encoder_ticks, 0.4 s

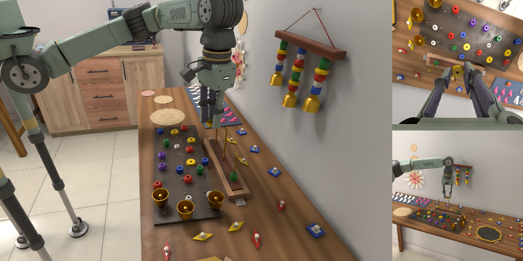R joints -19 107 82 86 73 99 94, 714 -245 173, -1 0 -100, -28 96 0, 27. Torso joints 526. Base. Camera 564 -737 468, 18 82 -54, 98 -21 1
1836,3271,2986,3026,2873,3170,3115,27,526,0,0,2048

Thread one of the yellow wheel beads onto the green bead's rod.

1980,3242,3026,2847,2926,3169,3316,25,526,0,0,2048
